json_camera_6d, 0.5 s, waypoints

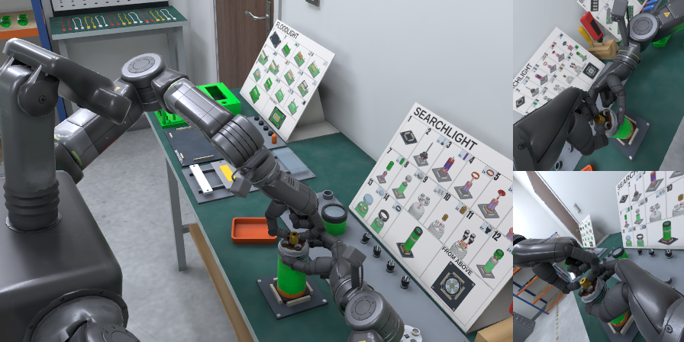R 77 153 927, -80 -7 59, 55 -46 70, 49, tips 18 16 124, 28 79 125, 6 80 125, -10 43 56, -22 42 51. L 71 127 921, 1 84 54, -99 -6 10, 11, tips 17 -29 106, 18 -65 108, 7 -43 74, -10 -41 65, -22 -39 57. Base. Camera 1533, 0 -85 -53
{"right": {"position": [0.077, 0.153, 0.927], "rotation": [-0.225, -0.887, -0.403, 0.553, -0.456, 0.697], "gripper": 0.049, "thumb": [0.018, 0.016, 0.124], "index": [0.028, 0.079, 0.125], "middle": [0.006, 0.080, 0.125], "ring": [-0.010, 0.043, 0.056], "little": [-0.022, 0.042, 0.051]}, "left": {"position": [0.071, 0.127, 0.921], "rotation": [-0.114, 0.536, -0.836, -0.993, -0.057, 0.099], "gripper": 0.011, "thumb": [0.017, -0.029, 0.106], "index": [0.018, -0.065, 0.108], "middle": [0.007, -0.043, 0.074], "ring": [-0.010, -0.041, 0.065], "little": [-0.022, -0.039, 0.057]}, "base": [0.000, 0.000, 0.000]}

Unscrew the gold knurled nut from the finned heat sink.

{"right": {"position": [0.077, 0.159, 0.931], "rotation": [-0.225, -0.894, -0.388, 0.552, -0.445, 0.705], "gripper": 0.034, "thumb": [0.019, 0.064, 0.105], "index": [0.020, 0.049, 0.117], "middle": [0.007, 0.055, 0.116], "ring": [-0.011, 0.043, 0.056], "little": [-0.022, 0.042, 0.051]}, "left": {"position": [0.073, 0.129, 0.921], "rotation": [-0.859, 0.275, -0.432, -0.512, -0.457, 0.727], "gripper": 0.011, "thumb": [0.017, -0.028, 0.107], "index": [0.018, -0.065, 0.108], "middle": [0.007, -0.044, 0.073], "ring": [-0.010, -0.041, 0.066], "little": [-0.021, -0.039, 0.059]}, "base": [0.000, 0.000, 0.000]}
